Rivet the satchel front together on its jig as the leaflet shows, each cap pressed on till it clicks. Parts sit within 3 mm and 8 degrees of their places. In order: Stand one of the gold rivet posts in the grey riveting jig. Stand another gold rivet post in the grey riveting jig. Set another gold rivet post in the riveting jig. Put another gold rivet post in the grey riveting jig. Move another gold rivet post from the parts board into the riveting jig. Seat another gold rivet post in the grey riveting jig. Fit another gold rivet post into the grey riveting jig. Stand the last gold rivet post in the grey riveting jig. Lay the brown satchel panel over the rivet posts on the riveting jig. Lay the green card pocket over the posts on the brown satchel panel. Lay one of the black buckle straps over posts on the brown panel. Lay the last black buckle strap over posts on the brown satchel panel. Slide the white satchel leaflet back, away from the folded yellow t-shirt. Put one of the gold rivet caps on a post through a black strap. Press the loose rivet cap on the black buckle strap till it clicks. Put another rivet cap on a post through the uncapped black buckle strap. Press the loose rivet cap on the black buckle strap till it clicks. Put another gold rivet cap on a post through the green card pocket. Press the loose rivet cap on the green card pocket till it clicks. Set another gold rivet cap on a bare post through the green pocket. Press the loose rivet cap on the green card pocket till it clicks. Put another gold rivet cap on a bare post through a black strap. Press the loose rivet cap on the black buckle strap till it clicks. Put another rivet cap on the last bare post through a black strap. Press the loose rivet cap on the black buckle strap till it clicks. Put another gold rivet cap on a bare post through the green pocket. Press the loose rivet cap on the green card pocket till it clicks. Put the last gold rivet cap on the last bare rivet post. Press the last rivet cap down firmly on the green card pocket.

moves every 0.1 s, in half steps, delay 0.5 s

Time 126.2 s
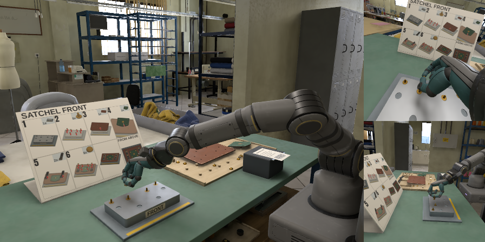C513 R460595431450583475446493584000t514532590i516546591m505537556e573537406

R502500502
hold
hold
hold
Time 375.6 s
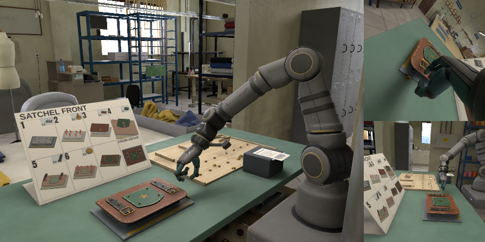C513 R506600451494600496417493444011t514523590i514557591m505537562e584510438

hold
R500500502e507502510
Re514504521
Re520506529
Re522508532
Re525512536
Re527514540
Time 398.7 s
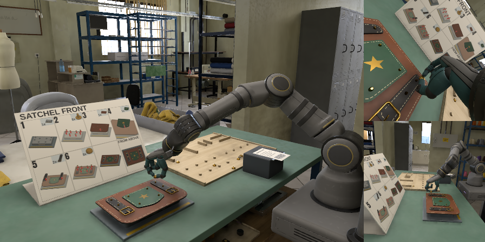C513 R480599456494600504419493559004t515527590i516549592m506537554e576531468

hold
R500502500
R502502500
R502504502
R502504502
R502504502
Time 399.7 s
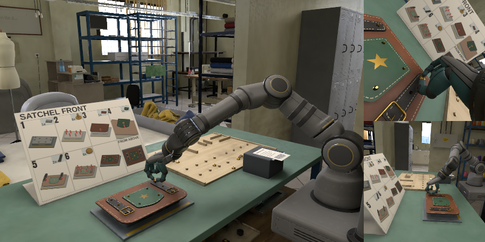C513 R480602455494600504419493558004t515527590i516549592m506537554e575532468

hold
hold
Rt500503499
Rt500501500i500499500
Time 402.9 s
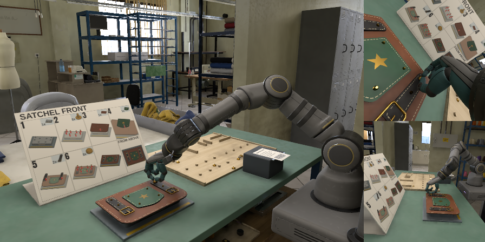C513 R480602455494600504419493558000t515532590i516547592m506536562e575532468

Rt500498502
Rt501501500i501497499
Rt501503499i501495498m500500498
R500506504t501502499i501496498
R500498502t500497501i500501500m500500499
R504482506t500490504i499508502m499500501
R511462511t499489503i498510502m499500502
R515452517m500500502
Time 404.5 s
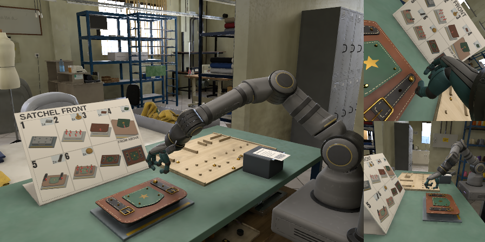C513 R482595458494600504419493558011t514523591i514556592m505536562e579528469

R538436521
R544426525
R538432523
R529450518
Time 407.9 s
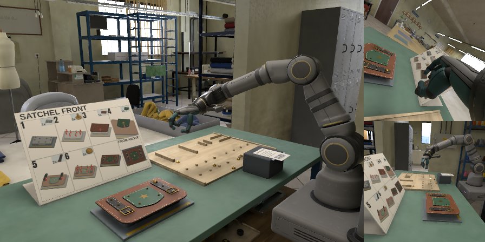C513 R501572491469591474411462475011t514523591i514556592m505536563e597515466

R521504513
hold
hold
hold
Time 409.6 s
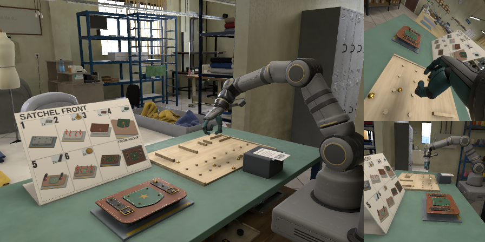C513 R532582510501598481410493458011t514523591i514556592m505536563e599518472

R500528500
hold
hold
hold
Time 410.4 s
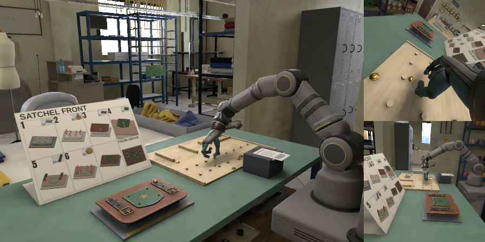C513 R531604510504598481417493444011t514523591i514556592m505536563e593527481

R511520483
R513530479
R511534481
R507528487
R504520494
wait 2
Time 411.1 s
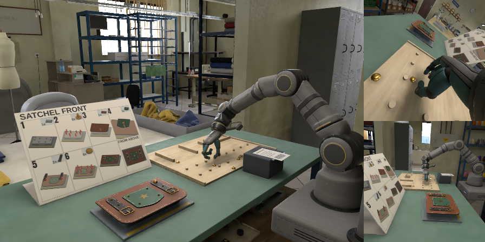C513 R532606509504598482417493444011t514523591i514556592m505536563e593526480

hold
Rt500503500i500497500
Rt501505500i501495500
Ri501495500
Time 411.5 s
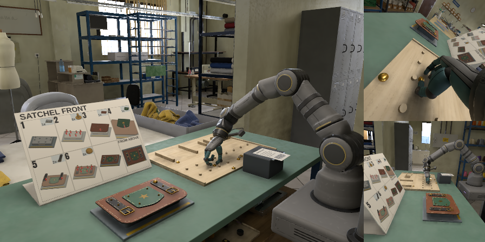C513 R533611506504598482417493444011t514523591i514556592m505536563e593526480

Ri501495500
Rt500502500i500495500
Rt500498500i500499500
Rt500500498i500498498m500500499
Rt500502498i501497498m500500497
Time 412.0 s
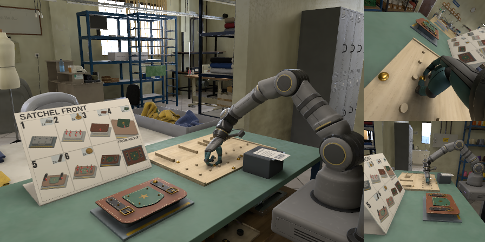C513 R533611506504598482417493444006t514526591i515553592m505536563e593526481

hold
Rt500503499i500496499m500500497
Ri500496499m500500497
Rt501504499
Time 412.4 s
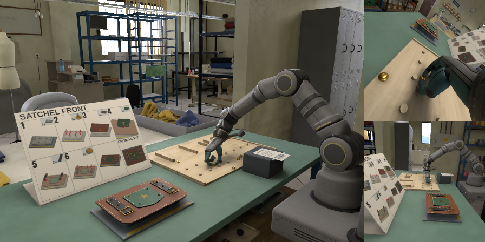C513 R533611506504598482417493444004t515526591i515550592m505536562e593526481

Rm500500497
hold
R502498502
R500486502m500501498
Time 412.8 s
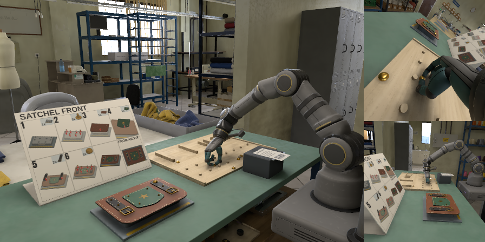C513 R533611506504598482417493444004t514526590i515549591m506536559e593526481

R498468498
R489440491
R478418477500502500500
R459418459500506500500
R440436442500512500500
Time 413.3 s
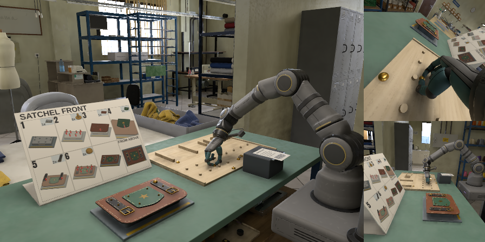C513 R533611506504598482417493444004t515526591i515549592m506536556e593526481

R425464427500518500500
R416484420500522500500
R412494414498524502500
R412498414500524502500
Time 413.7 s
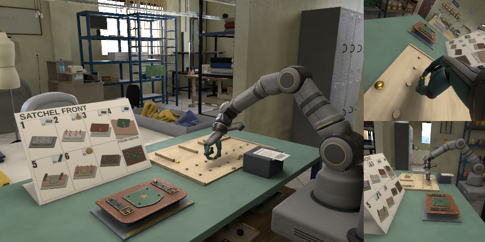C513 R532602505504598482417493444004t515526591i515548592m506537554e595523477

R412498414500524502500
R412500414500524500500
R412500414500524500500
R412500414500524502500
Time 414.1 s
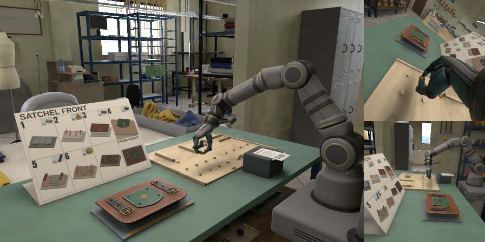C513 R519594493503598482412494453004t515526591i515548592m506537554e594519470

R412498414500524502500
R410498416500524502500t500505498i501495498e455516453
R410500414500524502500
R410500414500524502500
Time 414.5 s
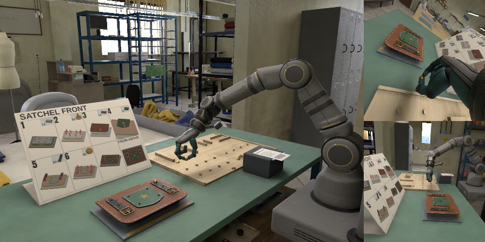C513 R503594477500598481406493466004t515526591i515548592m506537554e590518464

R412498414500526502500
R412498416500526502500
R410498416500526502500
R412502418502524502500
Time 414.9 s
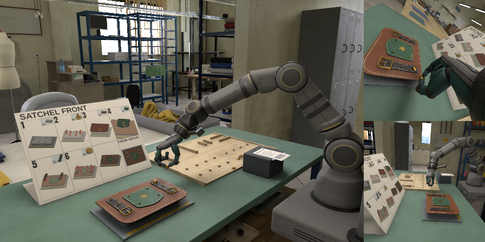C513 R487594462497598481402494480004t515526591i515548592m506537554e583520458

R416512422502520500500
R427522429502516502500
R446528448500510502500
R466528468
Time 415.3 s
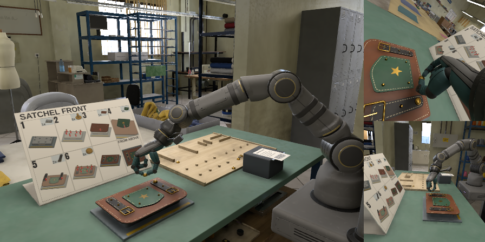C513 R471594446494598482400493495004t514526591i515548592m506537554e573526447

R485518487
hold
hold
hold
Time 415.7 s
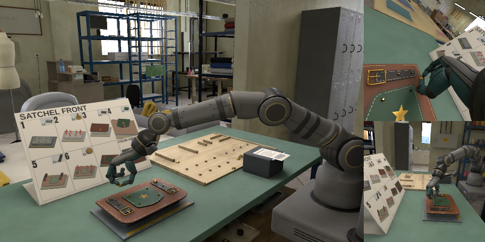C513 R456596432492598483401494508004t514526591i515548592m506537554e563540437

hold
hold
hold
hold
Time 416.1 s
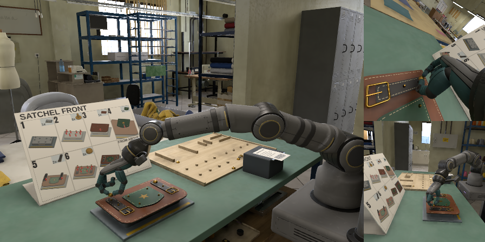C513 R451599427491598483401493510004t514526591i515548592m506537554e560548435

hold
R502498504
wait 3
R502506502
R502514504
hold
R500508504
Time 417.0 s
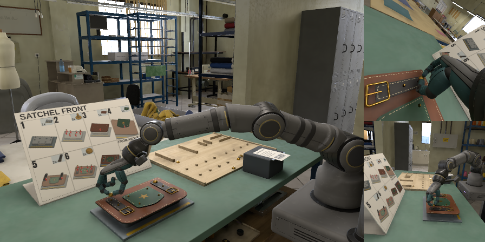C513 R451599428491598483401493510004t514526591i515548592m506537554e560547435

hold
hold
hold
R502498500
R502500500
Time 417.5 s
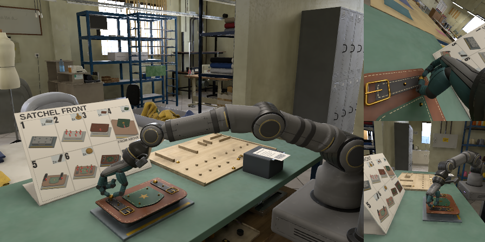C513 R451601428491598483401493510004t514526591i515548592m506537554e560547435

R502502500
hold
R502504502t501504498i501495497
R502504502
R502504502
hold
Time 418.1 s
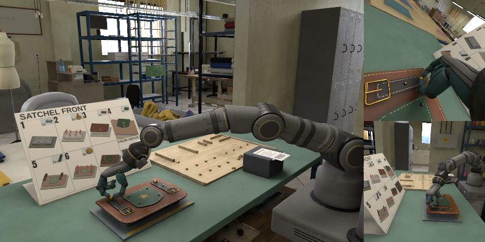C513 R451602428491598483401493510004t514526591i515548592m506537554e560548435

R502502502
hold
hold
Rt500502499i500498499
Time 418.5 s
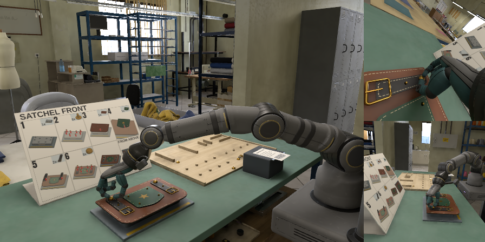C513 R451602428491598483401493510004t515526591i516548592m506537554e560548435

Rt500500501i500499500
Rt500499500i500501500
Rt500498500i500502500
Rt500497500i500503500
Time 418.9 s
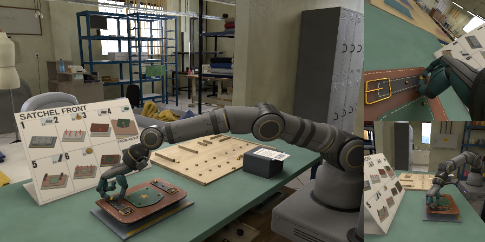C513 R451603428491598483401493510004t515526591i516548592m506537554e560548435

hold
Rt500499500
Rt500501500i500502500m500499504
R500494502t500502500m500499506
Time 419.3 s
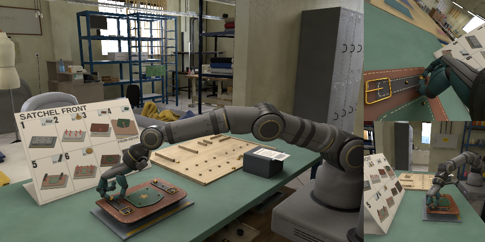C513 R451603428491598483401493510004t515526591i515549592m506537554e560548435

R500490502i499502500m500499506
R502488502m500500504
hold
Rm500500502
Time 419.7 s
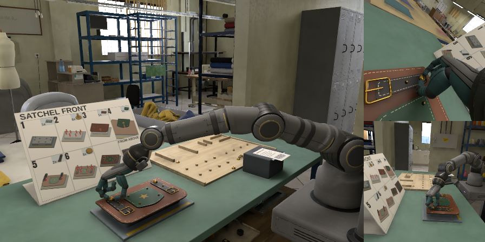C513 R451603428491598483401493510008t515524591i515552592m506537555e560548435

hold
hold
Rt500504500i501494500
hold
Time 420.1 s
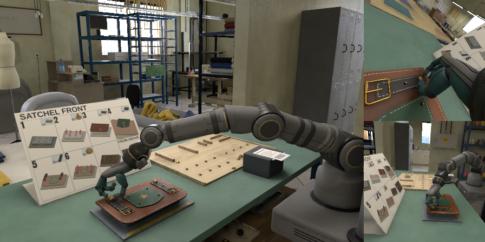C513 R451602428491598483401493510007t515525591i515554592m506536561e560547435

hold
Rt499503500
hold
Rt500500499i500498499
R500500502t501503497i501495497m500500498
R500502502t500501500i500500499m500501500
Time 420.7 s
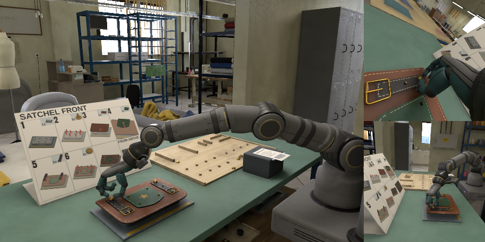C513 R451602428491598483401493510001t515528591i515549592m506536562e560547435

R500506502i500502501
R502508502
R502510502
R502512500t500499501
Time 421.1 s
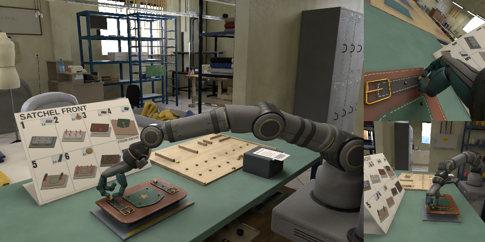C513 R451602428491598483401493510000t514530591i516548592m506536562e560547435

R500512500
R500512502t500498502
R500512502i499500500
hold
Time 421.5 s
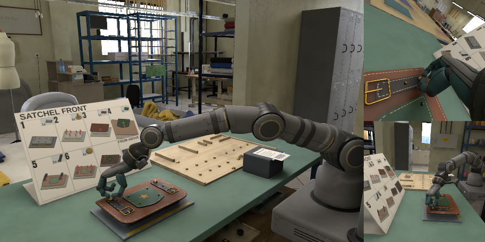C513 R451602428491598483401493510000t515532590i516548592m506537562e560548435

Rt500501500i500497499m500500499
Rt500503499i501495498m500500497
Rt500505498i501494497
Rm500500497
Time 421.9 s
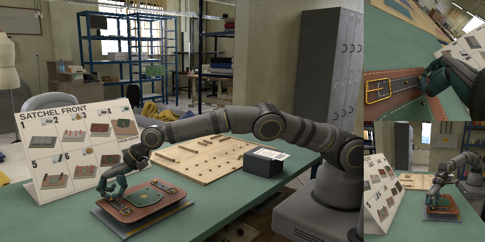C513 R451602428490598483401492510000t515532589i516548591m506537562e560548435

hold
R502502500t500499501i500500501
R502494502t500493503i499506502m500500502
R503478510t499489503i498511502m500499503
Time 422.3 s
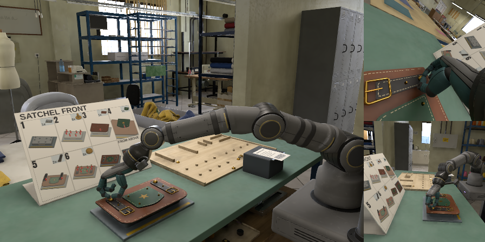C513 R451603428490598483401492510000t515534588i516545590m506537560e559548435

R505460520t499488503i498512502m500499503
R506456526i499507501m499500502
R508464524t500497500
R505480514
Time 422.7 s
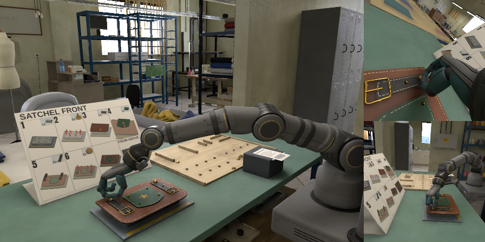C513 R451603428491598483401493510000t515533588i516545590m506537559e560548435

R503488508
hold
hold
hold
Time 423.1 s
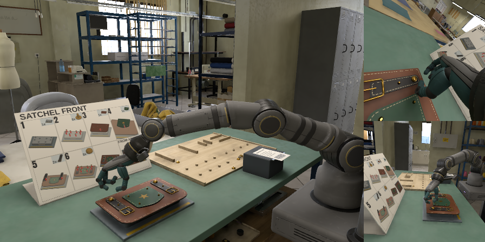C513 R452597431491598483401493510011t514522591i514556592m505536562e560545436

R514500525502496500500
R526500552504492500500
R542498585506486500500
R553496602506482502500
R558496614506480502500
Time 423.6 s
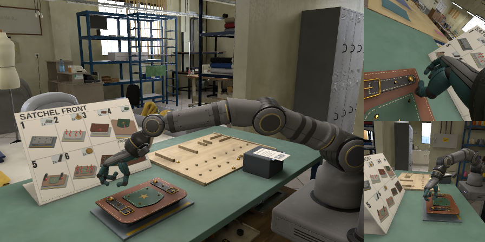C513 R452595432491598483401493510011t514522590i514557592m505537562e561544437

R560496616506478502500e533462566
R560498616506478500500
R560498616506478500500
R560498616506480500500
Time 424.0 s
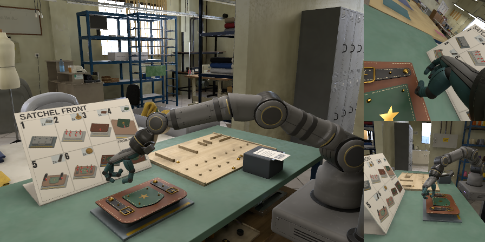C513 R457595442492599485400493505011t514522590i514557592m505537562e565537444

R561498618508480499500
R558498616508480501500
R560498616508478501500
R560498616506480502500
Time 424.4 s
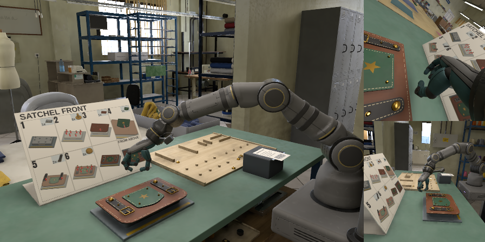C513 R466595460492599488401491493011t514522590i514557592m505537562e569531453

R561498618506480500500
R558498616506480500500
R558502614506480500500
R553522600506484500500
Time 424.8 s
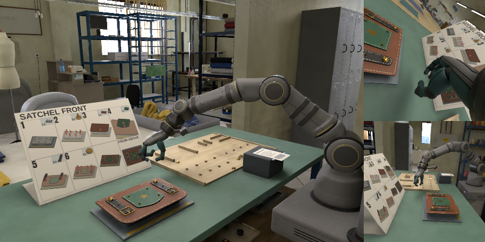C513 R477595481493599492402492480011t514522590i514557592m505537562e575530464

R544542583504490500500
R528548554502494500500
R516540533
R507524516
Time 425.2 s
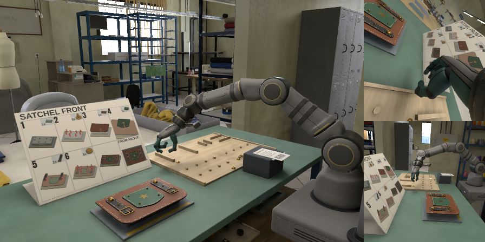C513 R487595501493600495406492467011t514522590i514557592m505537562e578533474

hold
hold
hold
hold
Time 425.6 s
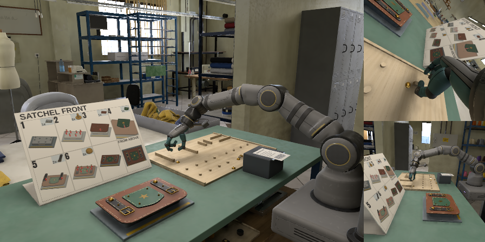C513 R495600517494600497409493460011t514522590i514557592m505537562e580540482

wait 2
R502498500
R502500498
R503510492
R503522486
R505534482
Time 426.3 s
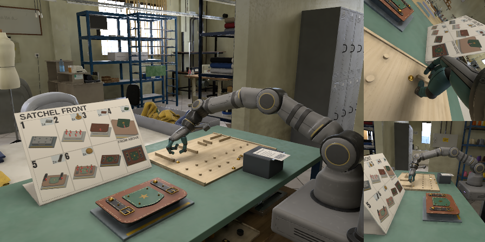C513 R496603519494600497409493459011t514522590i514557592m505537562e580542484

R505538484
R503532490
R502520496
hold
hold
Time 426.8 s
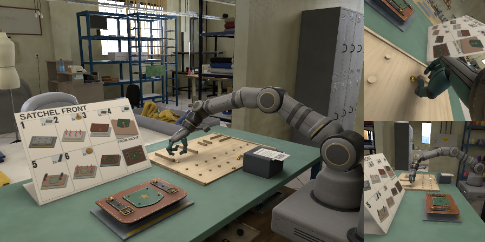C513 R497605518494600497409493459011t514522590i514557592m505537562e580541483

hold
hold
hold
hold
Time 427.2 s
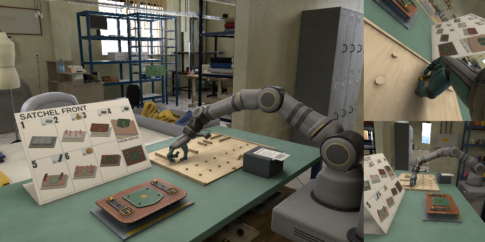C513 R497611515494600497409493459011t514522590i514557592m505537562e580541483

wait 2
Rt500505500i500495500
hold
Ri501495500
Ri501495500
Ri501495500
Rt500499500i500497500
R502500500i500498498
Rt501502498i500497497m500500497
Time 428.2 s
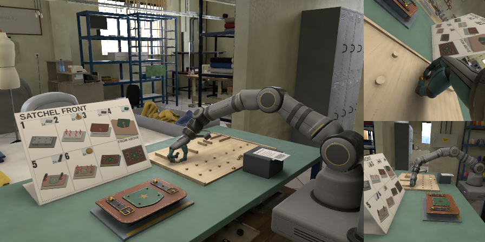C513 R497611515494600497409493459007t514526590i515553592m505537562e580541483

Ri500498498
R500500500t501504498i501496499
Rm501500497
Rt500503500i500497500
